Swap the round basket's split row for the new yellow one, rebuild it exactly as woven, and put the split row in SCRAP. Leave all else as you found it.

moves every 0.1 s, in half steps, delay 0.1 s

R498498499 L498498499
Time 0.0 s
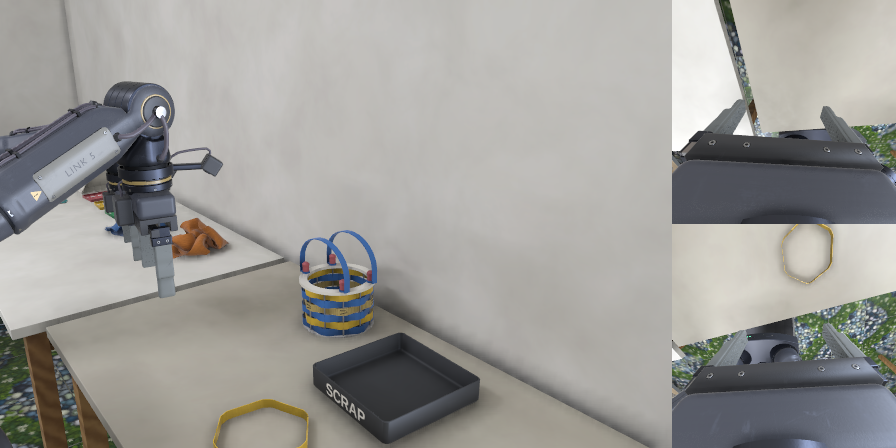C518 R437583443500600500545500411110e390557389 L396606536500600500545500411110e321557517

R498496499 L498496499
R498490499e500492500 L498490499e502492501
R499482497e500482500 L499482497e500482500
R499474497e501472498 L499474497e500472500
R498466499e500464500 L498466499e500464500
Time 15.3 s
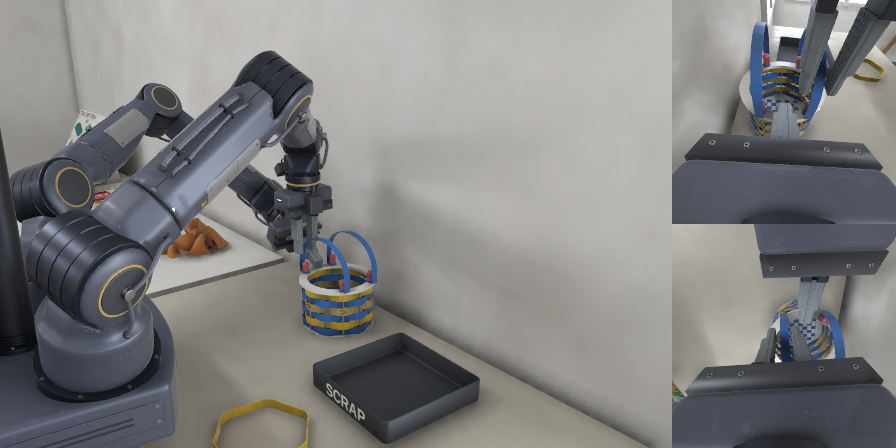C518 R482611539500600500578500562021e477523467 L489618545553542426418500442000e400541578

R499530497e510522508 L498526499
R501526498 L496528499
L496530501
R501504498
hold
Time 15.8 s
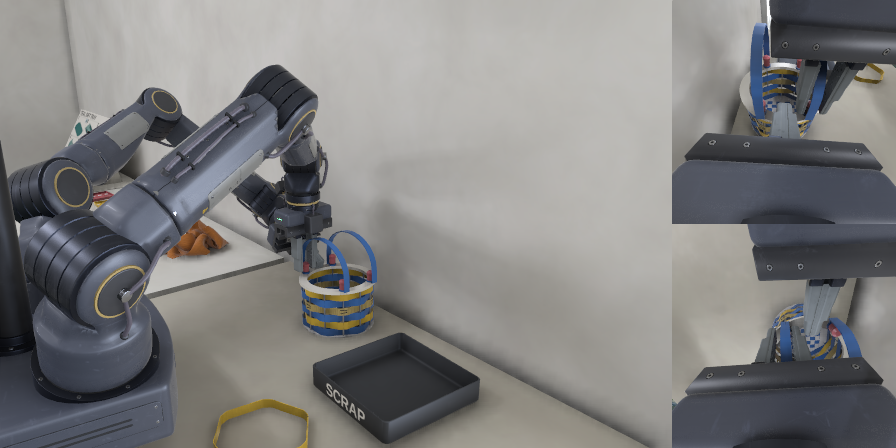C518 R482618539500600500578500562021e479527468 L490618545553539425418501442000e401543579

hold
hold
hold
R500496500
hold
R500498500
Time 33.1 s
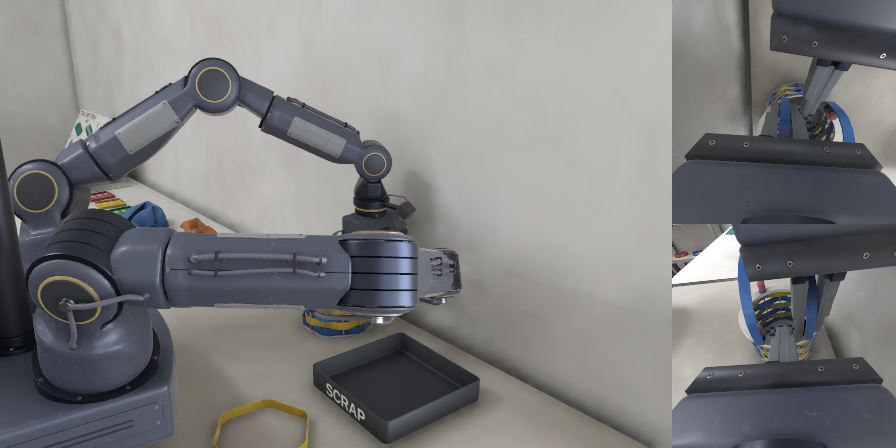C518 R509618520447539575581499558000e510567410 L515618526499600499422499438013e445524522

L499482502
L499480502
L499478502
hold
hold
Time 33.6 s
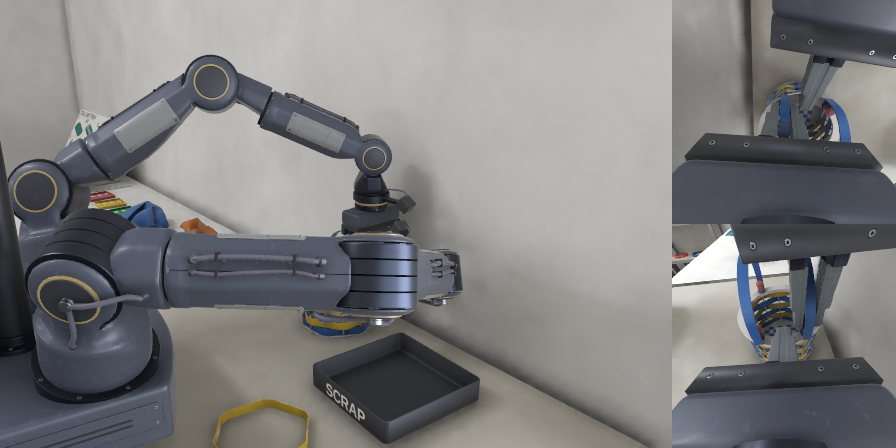C518 R509618521447538576582499558000e510568410 L515615526500600500422499437013e444523522

hold
L498500499
hold
hold
L497502501
L498504499
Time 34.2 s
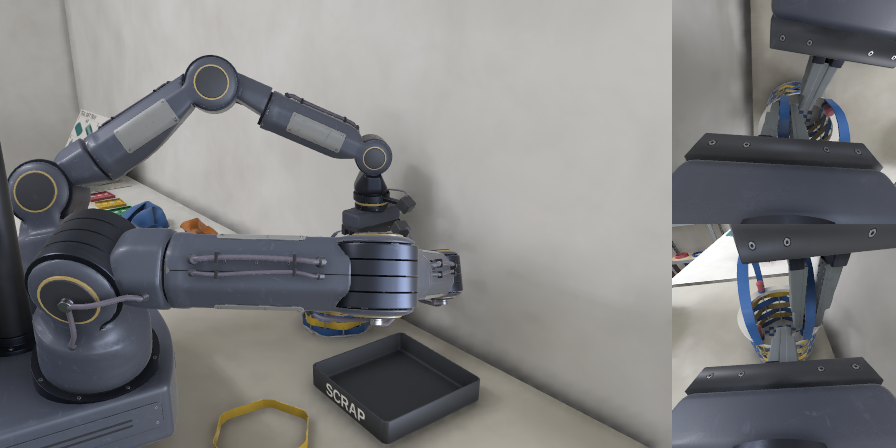C518 R509618521447538576581499558000e510568410 L515615526499600499422499437013e444523522

L498504499
L499504502
L499504502
L497506501
L497504501
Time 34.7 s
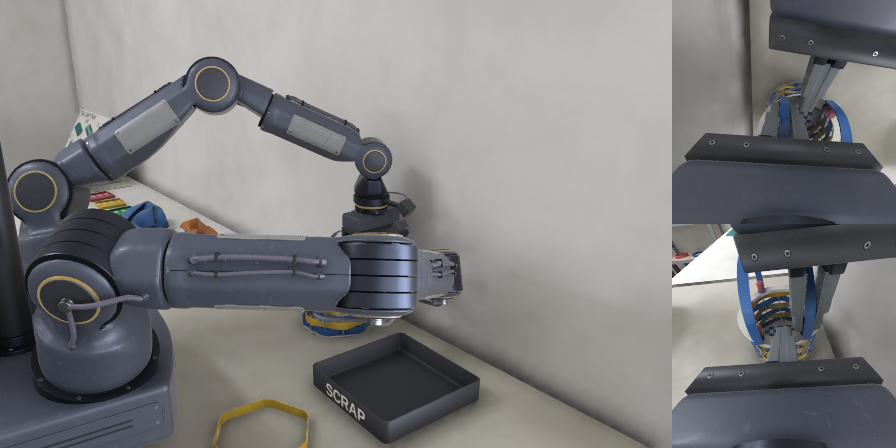C518 R509618521447538576581499558000e510568410 L515617526499600499422499438013e445524522

L497504501
hold
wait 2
L500498500500500500510
L500498500500500500509
hold
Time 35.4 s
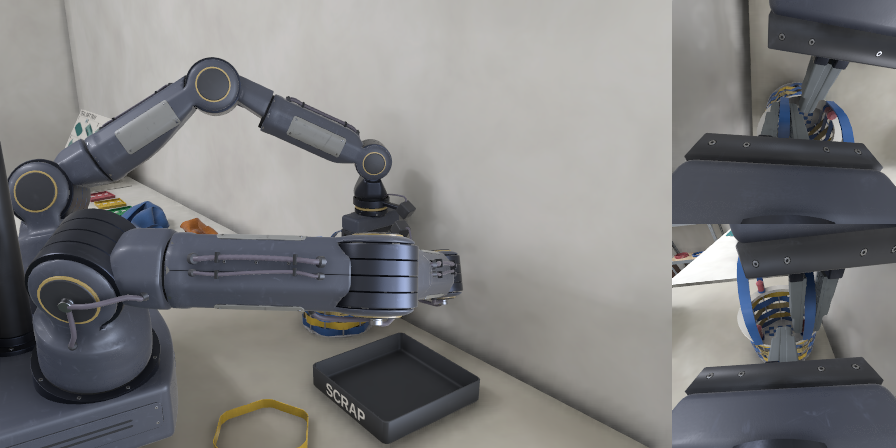C518 R509618521447538576581499558000e510568410 L515617526499600500422499437013e445525522

hold
L497500501
hold
L497490501
L499474502
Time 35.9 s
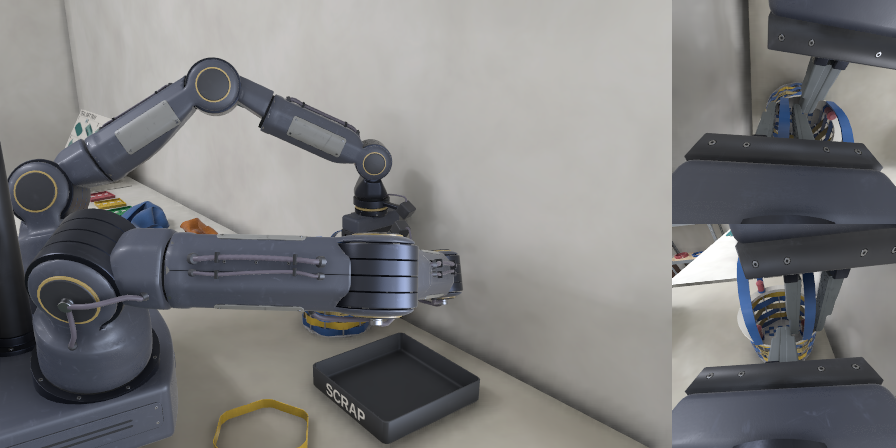C518 R509618521447538576581499558000e510568410 L515617526499600500422499437022e445524522

L499452502
L499430502501500498500
L486422491
L464438474
L446466459
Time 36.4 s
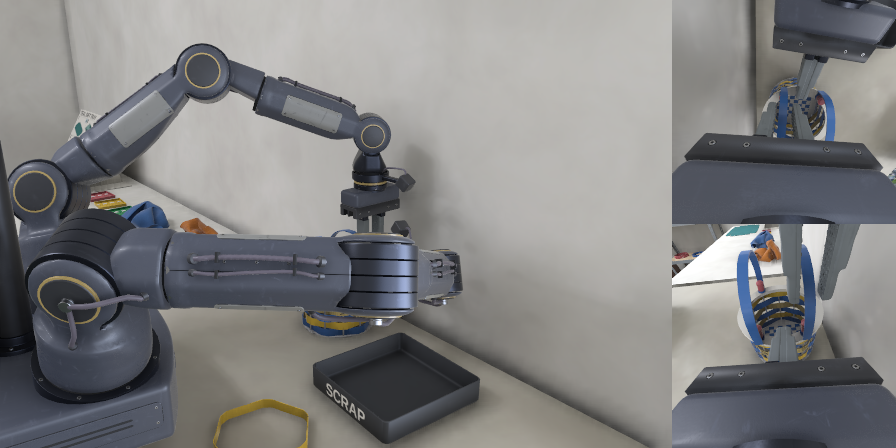C518 R509618521447538575581499558000e510568410 L513601524500600500422500437022e438514521

L436498452
L444530458
L473560481
L493570496
L499560502
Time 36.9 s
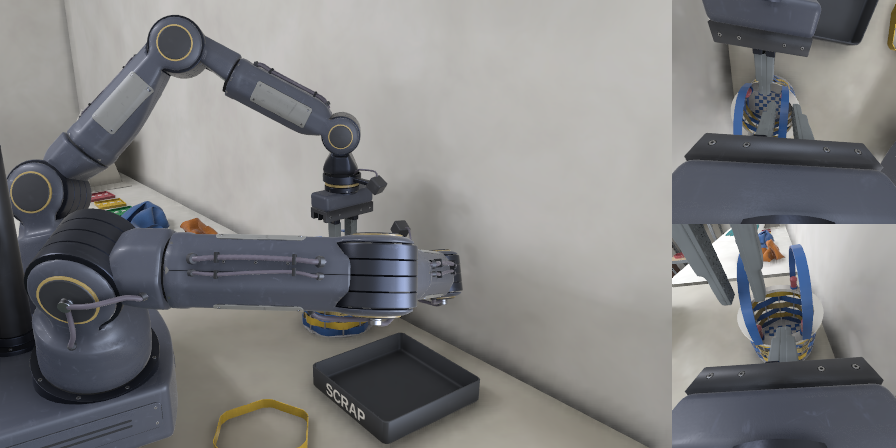C518 R509618521447538576582499558000e510568410 L501605515500600500422500438022e433508518

L497544501
L497534501
L497524501
L499510502
L499502502
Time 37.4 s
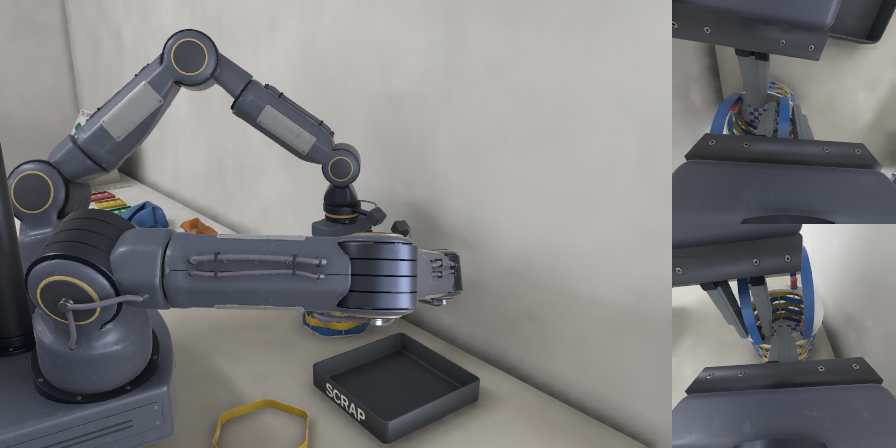C518 R509618521447538575581499558000e510568410 L501618515500600500422500437022e438513519

hold
hold
hold
hold
L500500500
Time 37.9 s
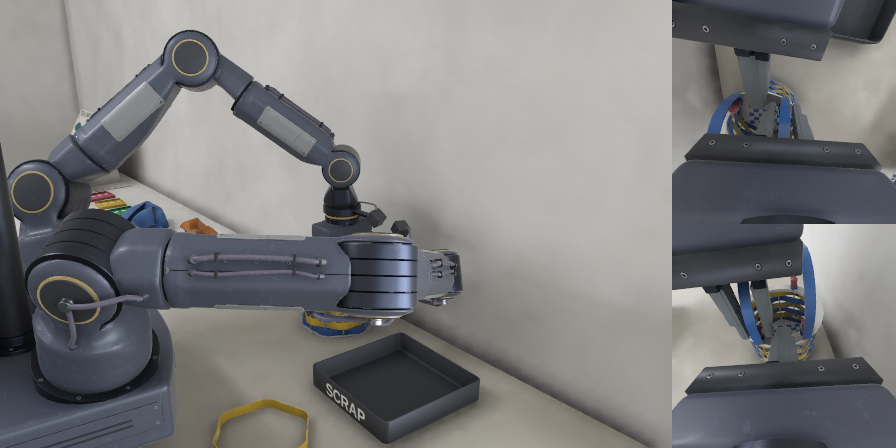C518 R509618521447538576581499558000e510568410 L501618515500600500422500437022e438513519

hold
hold
L497500501
hold
L499500502500500500478
hold
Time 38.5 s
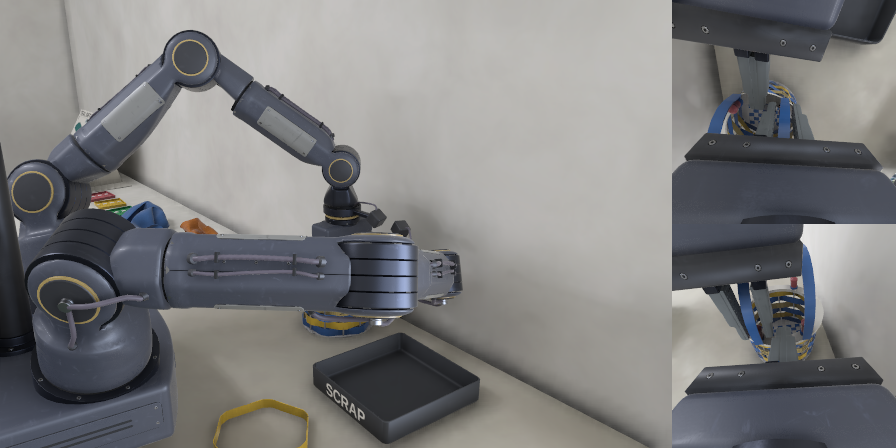C518 R509618521447538576581499558000e510568410 L501618515500600500422500437022e438513519

hold
hold
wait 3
R495540496 L497496501
R495542496 L497490501
L497486501
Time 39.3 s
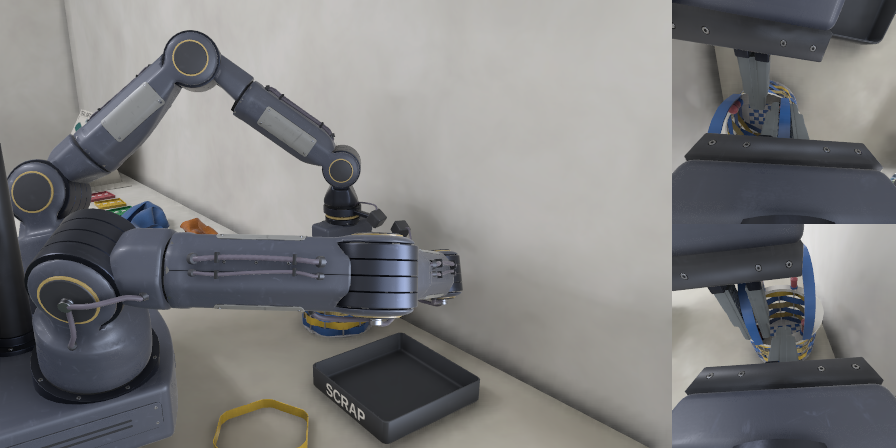C518 R509618521447538576581499558000e510568410 L501618515500600500422500437013e438513519

L498482499
hold
L499494502
hold
hold
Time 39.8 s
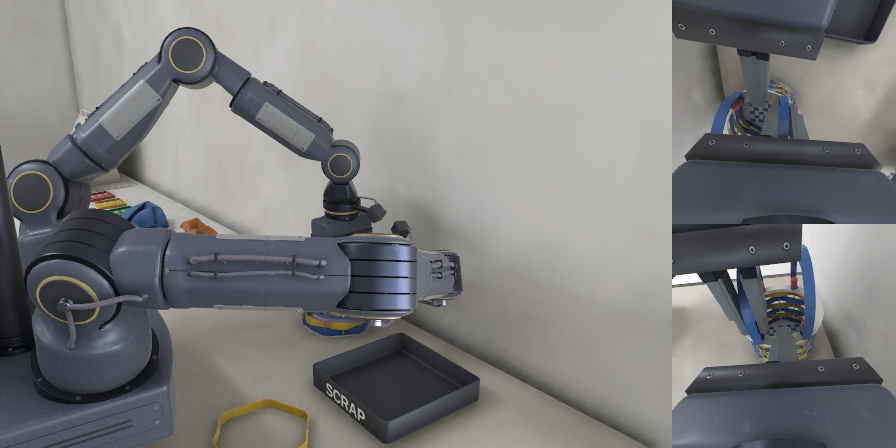C518 R509618521447538576581499558000e510568410 L501615515500600500422500437013e437512519

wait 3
L500502500
L500504500
L499506502
L499506502
L499506502
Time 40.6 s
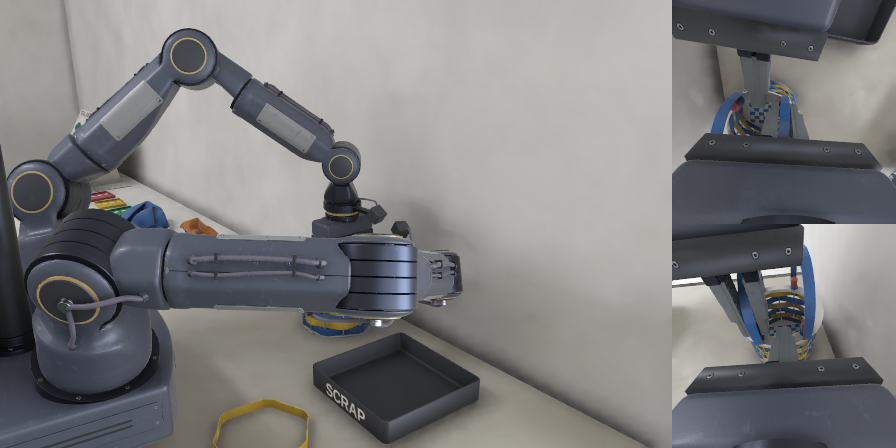C518 R509618521447538576581499558000e510568410 L501616515500600500422500437013e438513519

L499506502
hold
hold
hold
L500500500500500500514
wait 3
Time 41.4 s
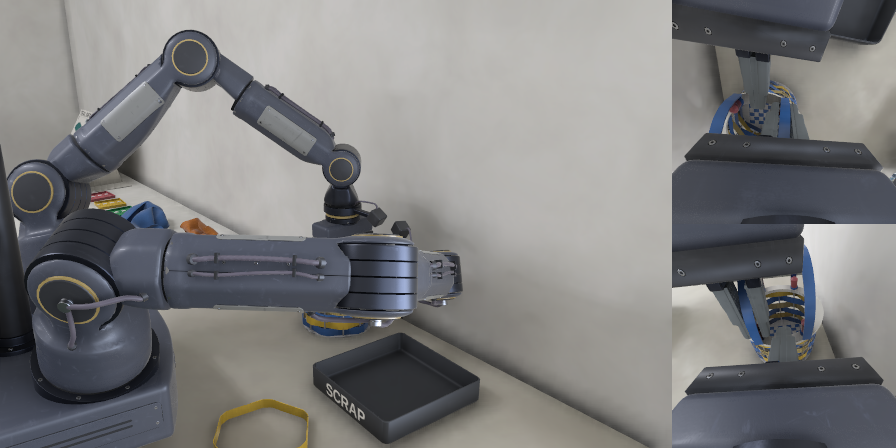C518 R509618521447538576581499558000e510568410 L501617515500600500422500437016e438513519

L497500501
hold
R495536496 L499492502
R497526497 L499476502
R497514497 L493458508
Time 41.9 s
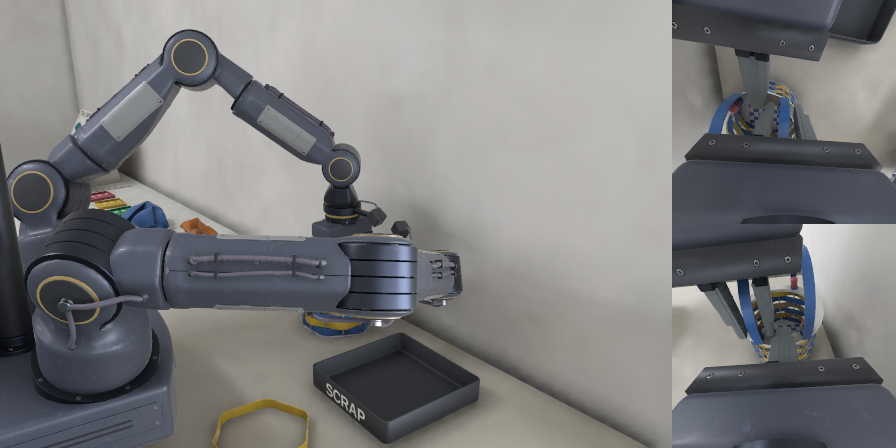C518 R509618521447538575581499558000e510568410 L501616515500600500422500437027e437512519

R499502497 L480444521
R502492492 L469442536
R509484480 L460454546
R520474465 L461468542500502500500
R530466453 L469478532
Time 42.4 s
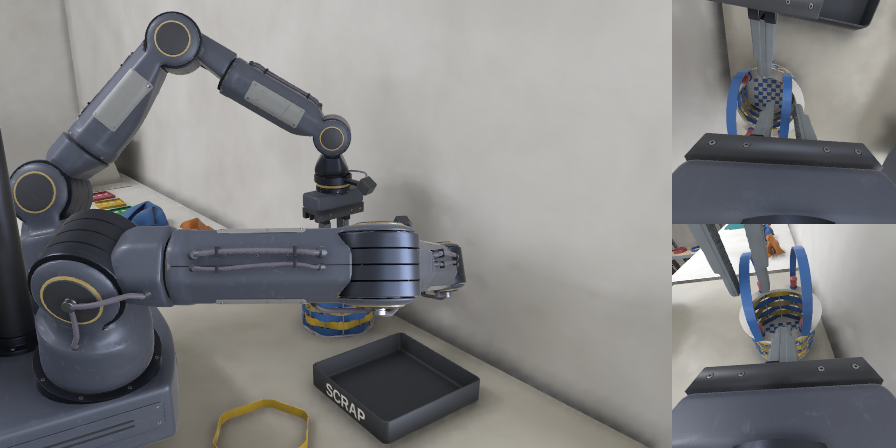C518 R511616517447542574581500558000e510562407 L495603524500600500422500438027e426503524

R532468454 L481488519
R524478466 L492494510
R511488480
R502494492
R498498499
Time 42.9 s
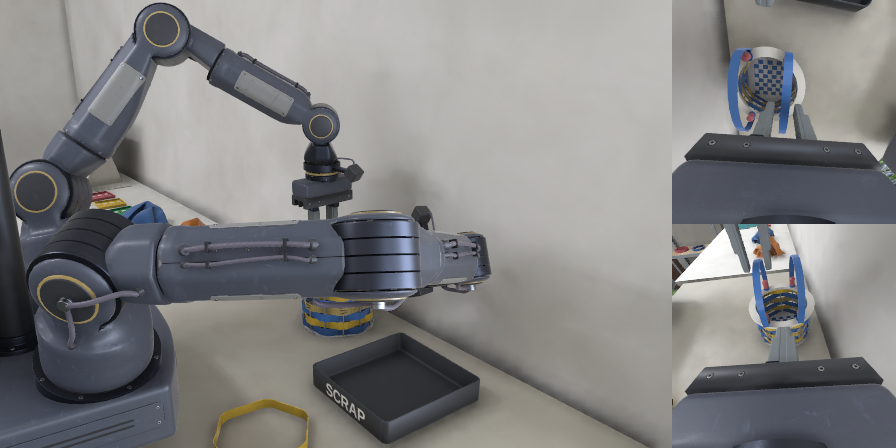C518 R518610508447543574581500558000e509559402 L492600527500600500421500438027e424502525

hold
hold
L496500499
R498500499500500500527 L496500499500500500481
R497500497496504499500 L496500499
R497498495494508500500 L496500499500498500500
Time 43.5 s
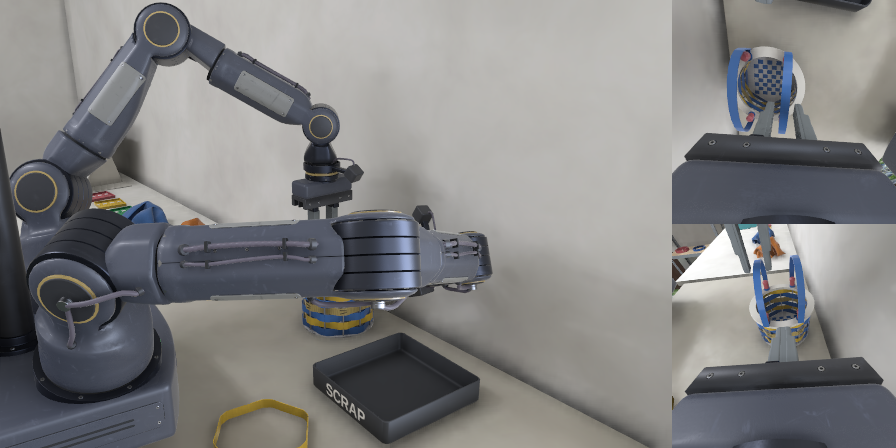C518 R518610508448543574582500558000e509558402 L492600527500600500421500438027e424502525

R499498491489514503500
R500498487482520503500
R501496485479522501500
R502498482476526503500 L496500499500500500496
R502498482476526503500
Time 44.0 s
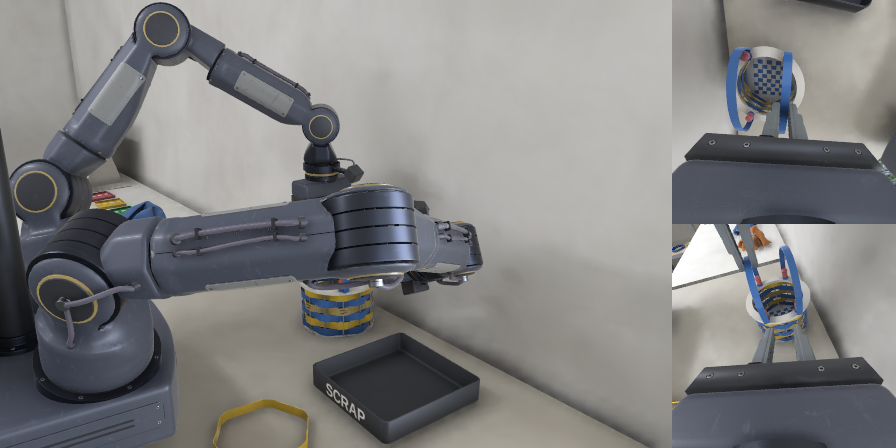C518 R518609505459553574590509543027e506546398 L492600527500600500422500437011e424502525

R500496481476528503500
R500496481475528505500 L497498501e502500492
R501496479475526505500 L497494501
R501496479476526503500 L498490499
R501498479476526503500 L497488501
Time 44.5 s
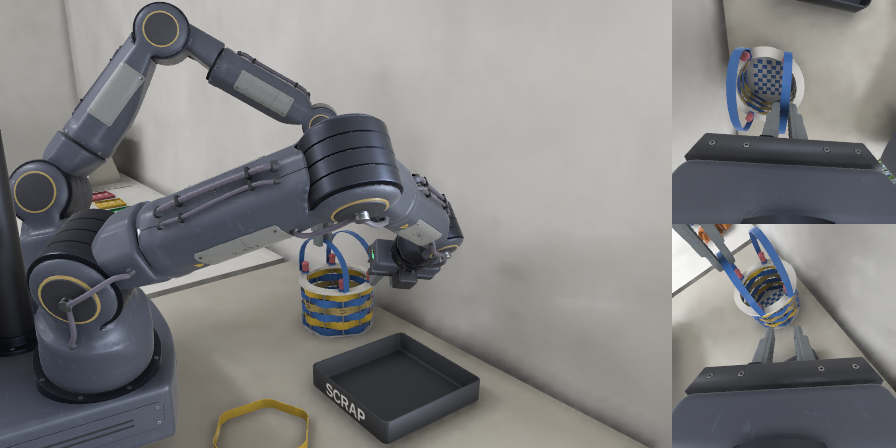C518 R519609499476569569597520514027e500529399 L492600527500600500422500437011e424502524

R501498479476528503500 L497480501
R501496479476528503500 L497474501
R499494479473526504500 L497472501
R499496479475526505500 L497474503
R499496477476526503500 L493474508
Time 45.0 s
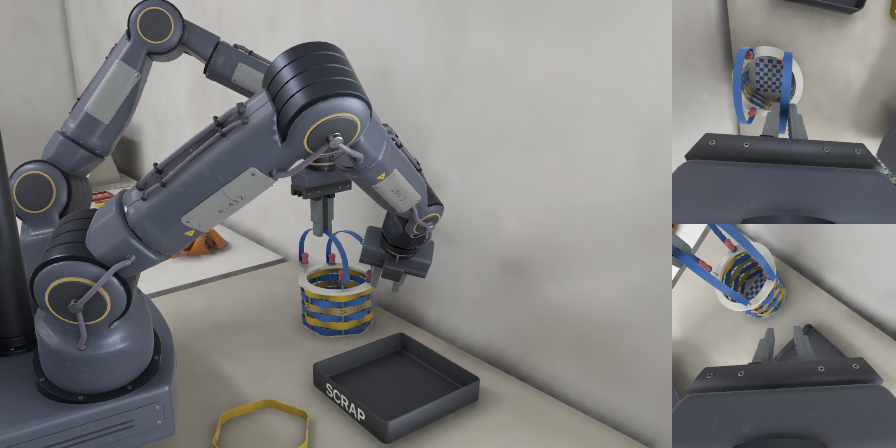C518 R520608494489583555596523484027e491514407 L492594527500600500422500437011e421500524

R497496476476526503500 L491474516500498500500
R497494476473528504500 L486476525500496500500
R499496477473528504500 L483476532500494500500
R499494477476526503500 L482476534501494498500
R497494476476526503500 L483478532500496500500
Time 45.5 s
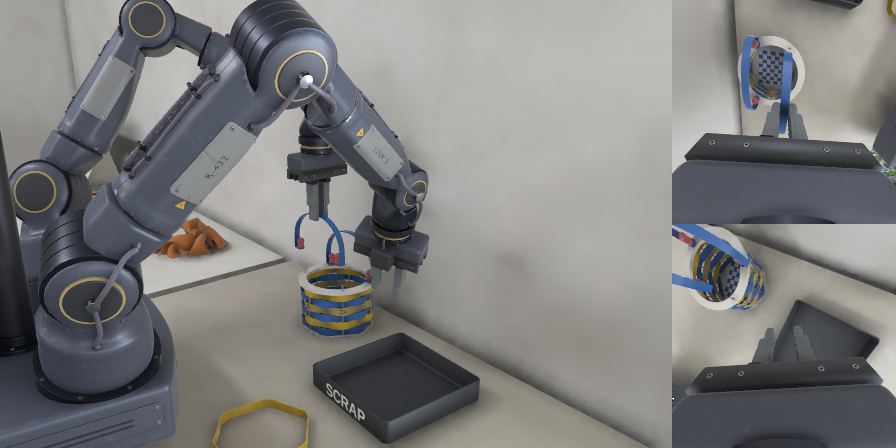C518 R520607487498593536587519455027e483504416 L489587533500600500424500435011e416497526

R497494476476528503500 L484478530500496500500
R497494476473528504500 L486478531500494500500
R497494476473526504500 L484478530
R495494475476526503500 L484478530500496500500
R497494478480524502500 L484478530500494500500
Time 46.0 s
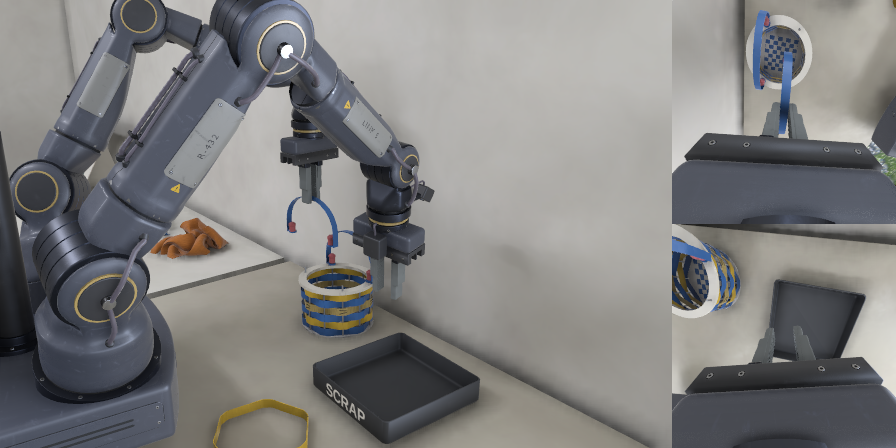C518 R520606480501599513572508431027e477500425 L485581542500600500427500432011e412496529

R495496482482520503500 L484478530
R496498486487514502500 L486480529502496501500
R499498491491508501500 L485482533502494501500
R499498496 L481490540500494500500
L476502549500494500500
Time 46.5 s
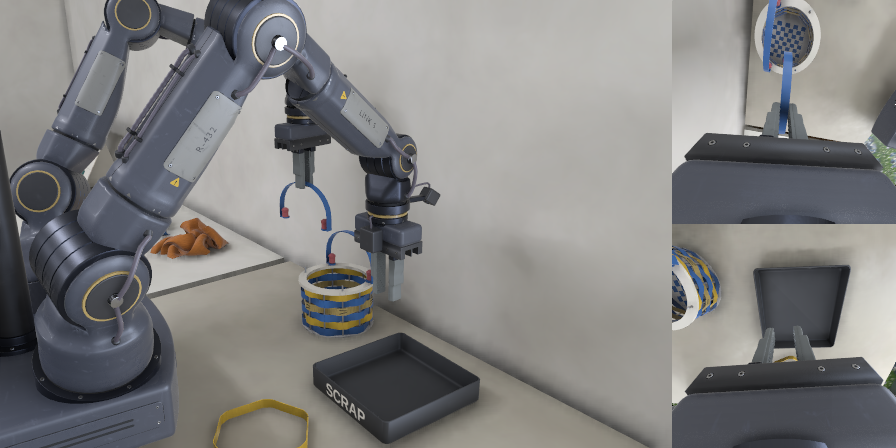C518 R519605477500600500561500421027e476500429 L481576551500600500430500428011e408495532

L477512545500492500500
L481516538500494500500
L484520530501496498500
L486522525501496498500
L489522520500496500500
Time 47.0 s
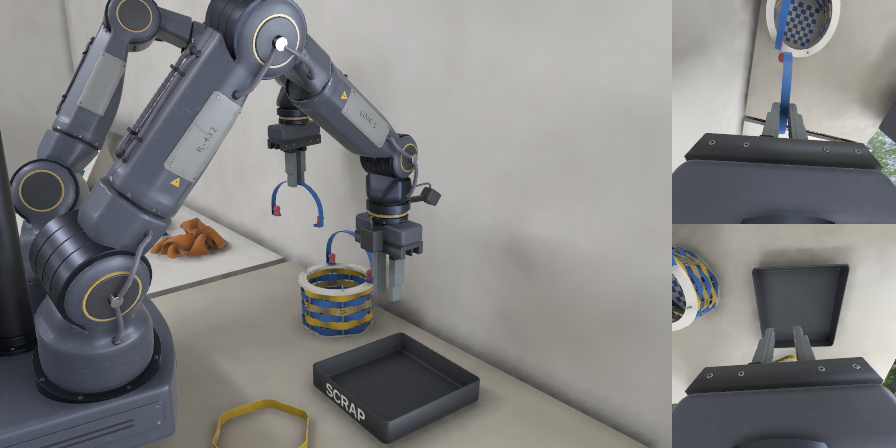C518 R519605477500600500561500421027e476500429 L476581562500600500434500425011e407496535

L491520516
L491520514500498500500
L492522512
L492522510500498500500
L492522510
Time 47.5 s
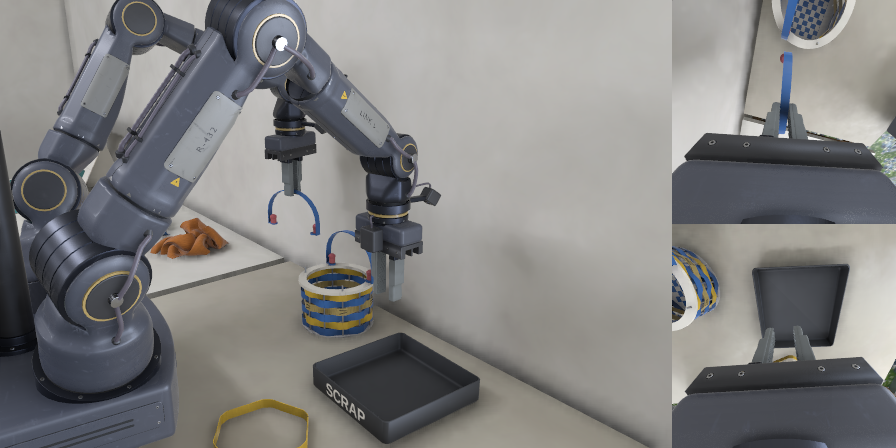C518 R519605477500600500561500421027e476500429 L474587567500600500436500423011e408498538

L495522509500498500500
L495522509
L495524509
L493522508501498498500
L494522506
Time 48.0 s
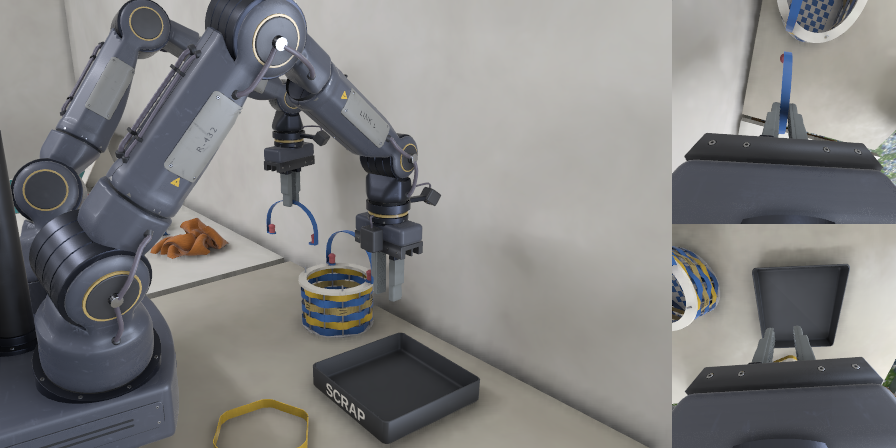C518 R519605477500600500561500421027e476500429 L473594570500600500437500422011e410500540

L494522506502498501500
L495524509
L495524509500498500500
L493524508
L493524508
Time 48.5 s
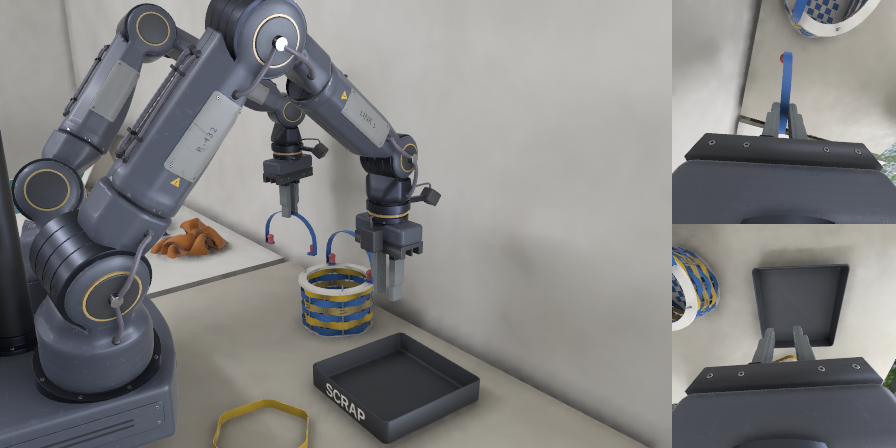C518 R519605477500600500561500421027e476500429 L472601572500600500439500421011e412502542

L495522509500498500500
L495524509
L493526508
L493526508
L493526508500498500500
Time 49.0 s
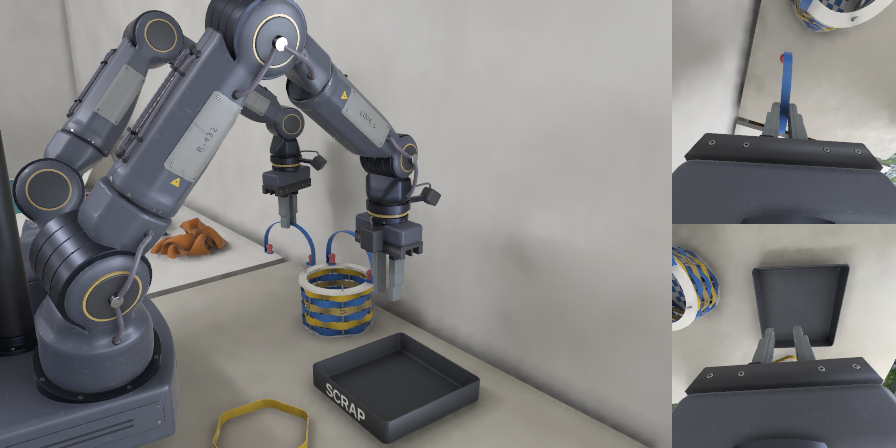C518 R519605477500600500561500421027e476500429 L471608575500600500439500420011e414505544

L495524509
L494526511
L493526508500498500500
L494526506e516514503
L496526505
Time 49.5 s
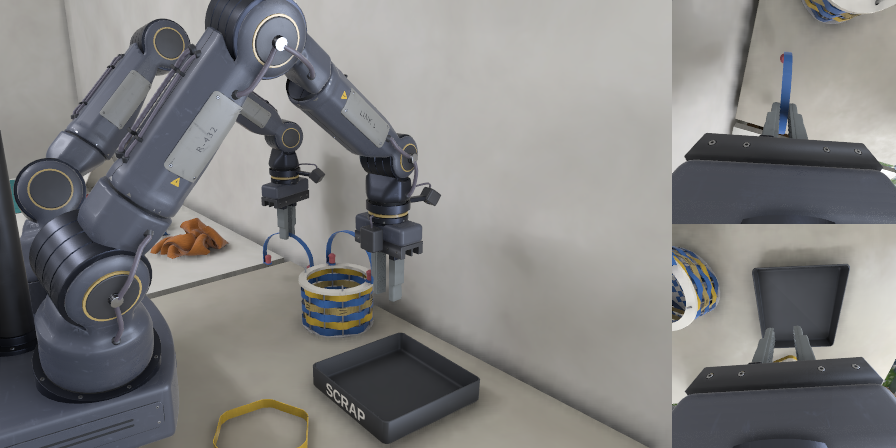C518 R519605477500600500561500421027e476500429 L470615578500600500441500419011e416509546

L497526503
L497526501
L498526499
L499524497
L498516499
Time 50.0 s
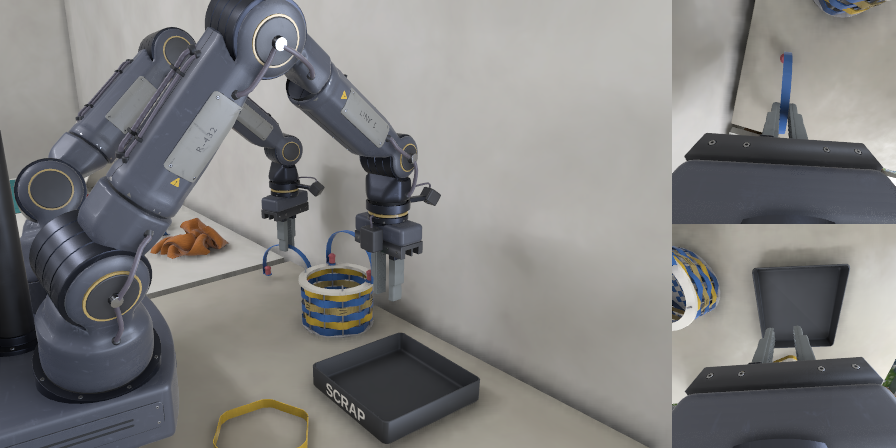C518 R519605477500600500561500421027e476500429 L469623578500600500441500419011e419512548

L498510499
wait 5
R499498497 L499498497
hold
L499498497
hold
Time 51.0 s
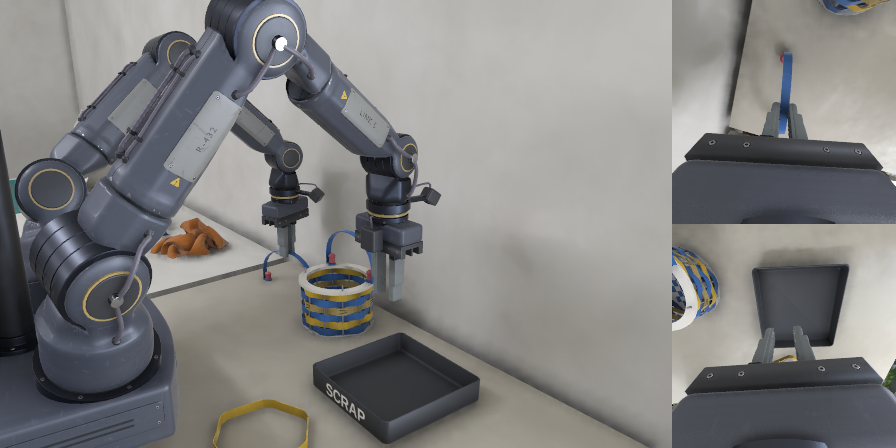C518 R519605476500600500561500421027e476500429 L469625578500600500441500419011e420513548

R499498497
L499498497500500500516
hold
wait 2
L498496499
L498482499
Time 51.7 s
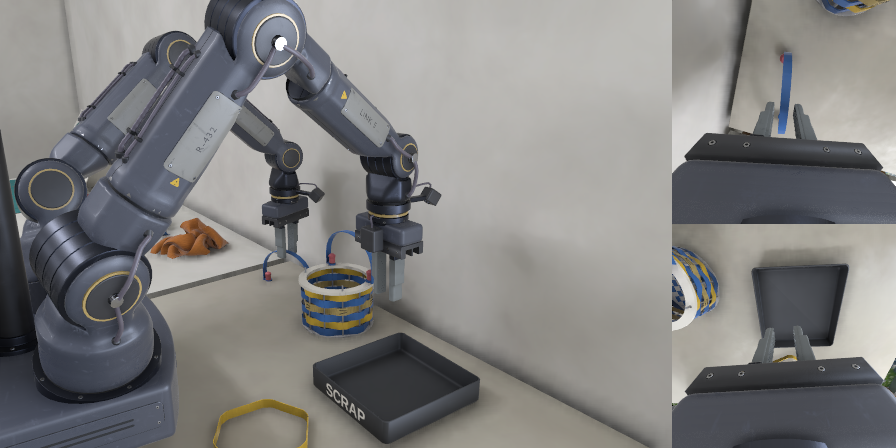C518 R519605476500600500561500421027e476500429 L469625578500600500441500419027e420513548

L499466496
L512450483501502498500
L527440469500506500500
L541440452500508500500
L551448441500510500500
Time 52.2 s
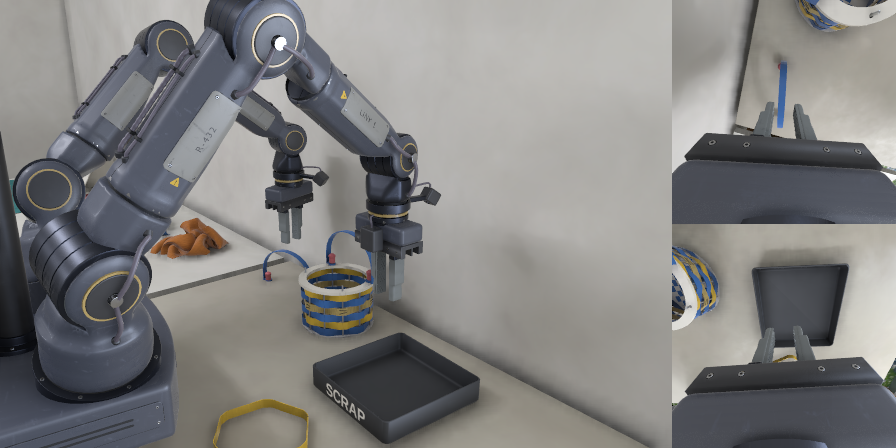C518 R519605476500600500561500421027e476500429 L475612572500600500438500422027e418507543

L555452436502512501500
L557452435500512500500
L557450435500512500500
L557452437500512500500
L555456436500512500500
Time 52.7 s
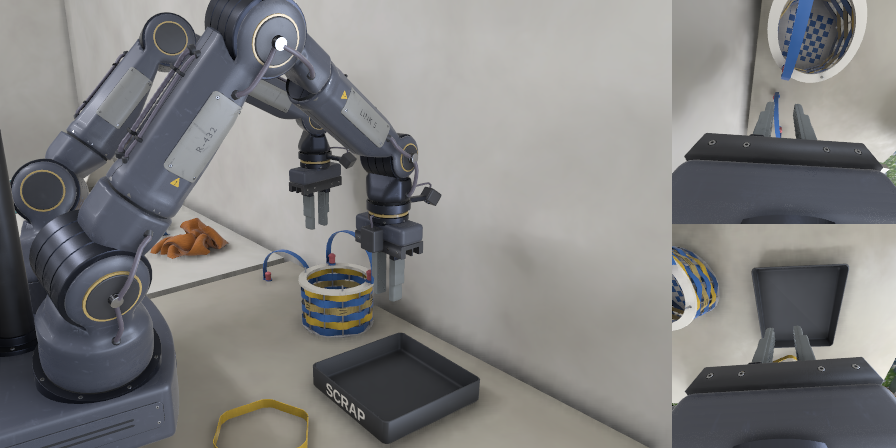C518 R519605476500600500561500421027e476500429 L491599554500600500429500429027e423505534

L558458433500512500500
L555466436501512498500
L550476443501512498500
L533496463
L514514482500502500500
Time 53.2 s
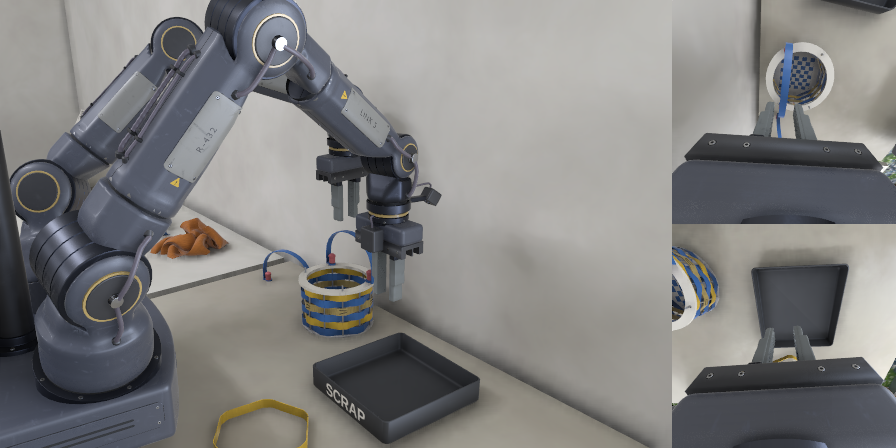C518 R519605476500600500561500421027e476500429 L505592539500600501423501437027e430509527

L502514492498502499500
hold
hold
hold
L497514501
